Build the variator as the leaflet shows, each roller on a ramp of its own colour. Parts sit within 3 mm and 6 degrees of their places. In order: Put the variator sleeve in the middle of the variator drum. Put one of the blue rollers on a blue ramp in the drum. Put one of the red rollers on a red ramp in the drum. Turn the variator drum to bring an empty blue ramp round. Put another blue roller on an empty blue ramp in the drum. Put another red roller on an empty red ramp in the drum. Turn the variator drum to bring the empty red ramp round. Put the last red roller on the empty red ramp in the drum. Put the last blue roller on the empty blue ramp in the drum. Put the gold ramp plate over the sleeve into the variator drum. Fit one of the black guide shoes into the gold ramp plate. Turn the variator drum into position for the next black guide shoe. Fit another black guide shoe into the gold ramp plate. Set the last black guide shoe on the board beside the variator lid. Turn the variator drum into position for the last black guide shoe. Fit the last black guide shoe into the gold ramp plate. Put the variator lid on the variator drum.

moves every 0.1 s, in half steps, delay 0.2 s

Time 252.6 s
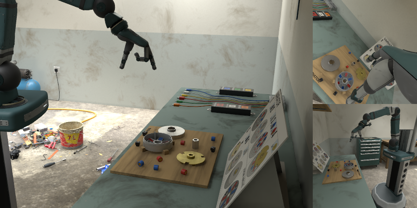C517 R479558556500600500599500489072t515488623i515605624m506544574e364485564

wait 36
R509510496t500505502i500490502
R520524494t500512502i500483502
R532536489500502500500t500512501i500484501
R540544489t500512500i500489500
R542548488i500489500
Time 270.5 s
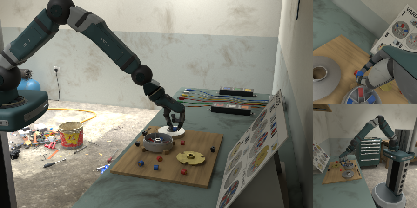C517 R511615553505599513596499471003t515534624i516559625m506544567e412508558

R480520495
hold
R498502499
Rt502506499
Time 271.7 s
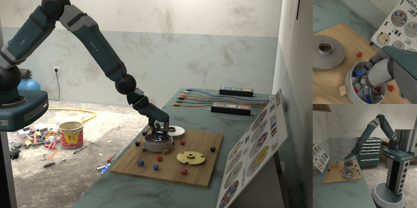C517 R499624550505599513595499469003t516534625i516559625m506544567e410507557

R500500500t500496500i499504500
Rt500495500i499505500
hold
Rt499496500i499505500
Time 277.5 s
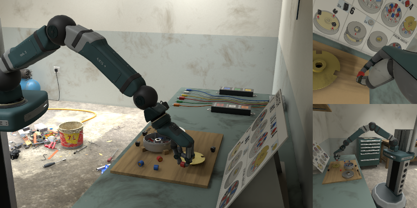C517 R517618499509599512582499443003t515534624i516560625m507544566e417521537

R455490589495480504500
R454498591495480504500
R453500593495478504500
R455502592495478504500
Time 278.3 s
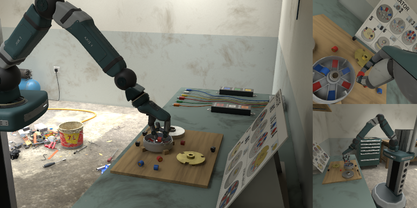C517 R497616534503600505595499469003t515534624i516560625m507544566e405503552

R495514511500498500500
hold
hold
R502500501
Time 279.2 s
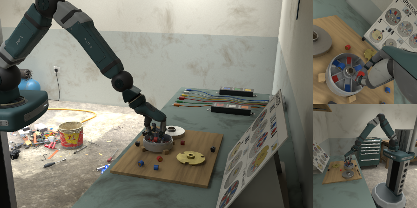C517 R496620538502600505596500471003t515535624i516560625m507544566e406504553

R500520500t501503499i500496499
R500512500t500501500i500499500
Rt500499500i500501500
Rt500497500i500503500
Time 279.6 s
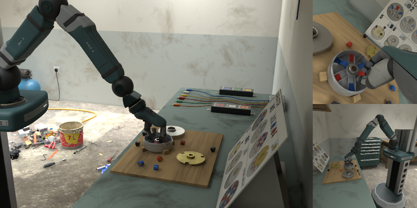C517 R496624538502600507595500469003t516535624i516560625m507544566e409506553

hold
hold
hold
hold
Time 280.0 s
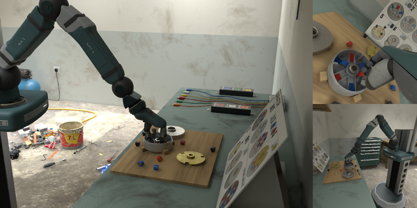C517 R496624538502600507595500469007t515532624i516563625m507544566e409506553

R500486500
R500472500
R500458500496494500500t500498501m500500502
R502452504488486500500t500492501i500506500
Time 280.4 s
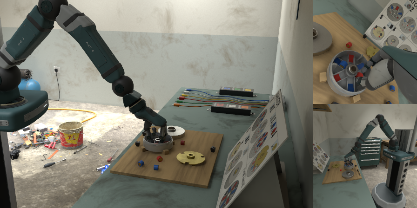C517 R496621538502600507595500469007t515532624i516563625m507544566e407505553

R506466506478470498500t500481500i500518500
R507488507467456496500t500476500i500523500m500500502
R508500510461452495500m499500506
R508502510460450497500
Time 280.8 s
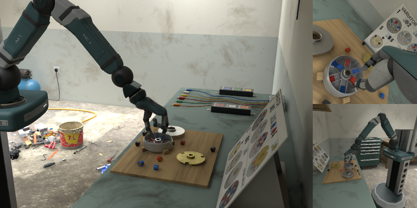C517 R497615539504600491599496490030t515517624i515578626m507544568e404502555

R505504510458452496500m500500505
R505508510458454496500
R506510509458456496500
R505512508461460495500
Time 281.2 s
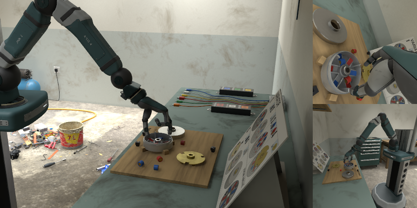C517 R499615540515592465596495528045t515506624i516587625m506544574e405502557

R504518505474474496500
R502522504489488498500
R502516501
R500506500500500500500
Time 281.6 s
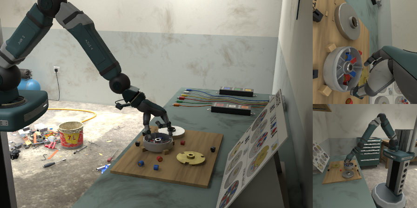C517 R500618540526583451588500547045t515506624i516587625m507544574e407504557

R498500499
hold
hold
R500500500507506504500
R499498497515514507500
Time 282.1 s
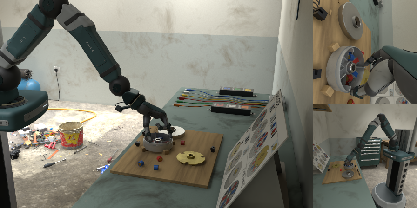C517 R500619540526583451588500547045t515506624i516587625m507544574e408505557

R500498493524526510500
R498498492533536511500
R496498491538542511500
R495498492537544509500i499500500
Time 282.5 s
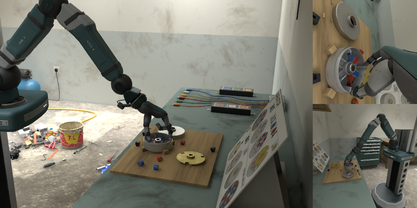C517 R499619540515591460594500534045t515506624i516587625m507544574e408505556

R494498491535546505500
R491498492534546502500
R493500493533546499500
R491500495530544497500t500501500
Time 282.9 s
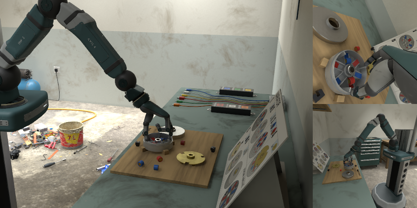C517 R498619539502598481600500506046t515505624i515587625m507544574e407505555

R491500495524536496500
R492500498519530495500
R492502498518526494500
R492502498516524493500
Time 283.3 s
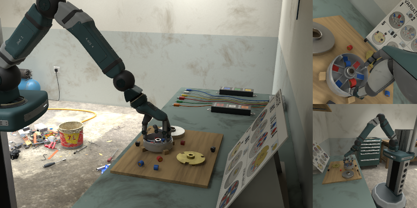C517 R496619539501600505596500472045t515506624i515588625m507544574e406504554

R494502499514522492500
R497502498512518496500
R498500499507510497500
R498500499i501500500
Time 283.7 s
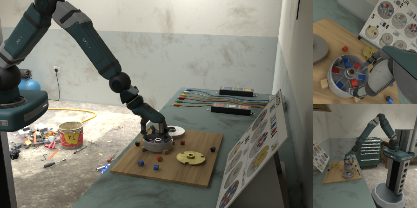C517 R495619539508598516590500456045t515506624i515588625m507544574e405503553

hold
hold
R500488500
R500474496t500506500i499493500
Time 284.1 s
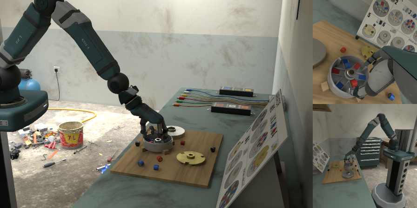C517 R495619539510598518588500453045t515506624i516588625m507544574e405503553

R499472478493496503500t500512500i499487500
R501480461488492504500t500512500
R500494453488492504500t500511500i500488500
R500502453488492504500t500509500i500488500
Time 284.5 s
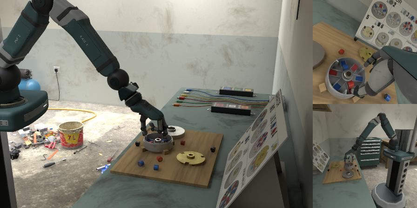C517 R495615536508599515589499455034t515513624i515579625m507544574e403501552

R499508455488492504500t500508500i500489500
R499508455488492504500t500509500i500495500
R501508456488492504500t501501500i501497500
R500508458488492504500t501505499i501493499m500500498
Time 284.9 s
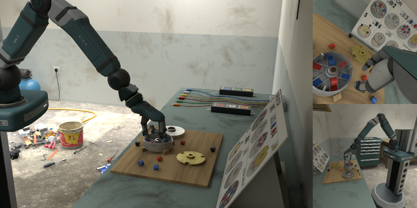C517 R495615526504600506592499461016t515524624i515566625m507544574e404503549

R500506458489492503500t500500499i500498500m499500500
R498508457488492504500t500505499i500496499m500500499
R499508455488490504500t499501501i499503501m500500501
R500508458488492504500t500501500i500499499
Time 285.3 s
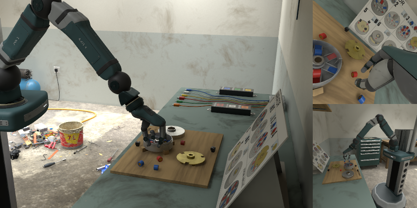C517 R495617517501600498594498467010t515528624i516562625m506544574e405505546

R500508458490492505500t501504499i501495498m500500498
R499508460490492505500t500501500i500502500m500500501
R499506464491492504500t500499501
R500504469492494502500m500500501
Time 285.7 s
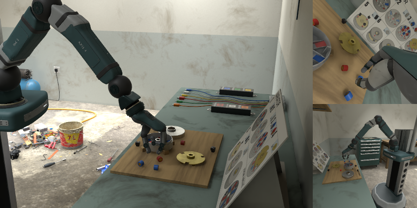C517 R495619507498599490596500473006t516531623i516559624m506544573e407507542

R499504483
hold
hold
hold
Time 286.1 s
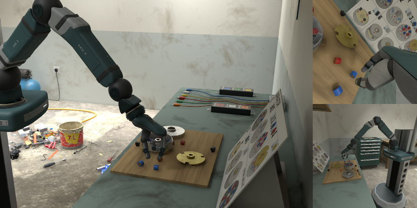C517 R494620502497599485597500477011t515529625i515564625m507544574e407509540

R504506500
R509514501
R511526502
R510534504
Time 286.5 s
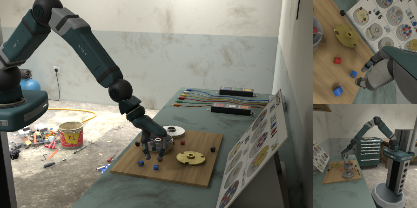C517 R495621502497599485597500477011t515529625i515564625m507544574e408510540

R506530501
R502522501500500500500
hold
hold
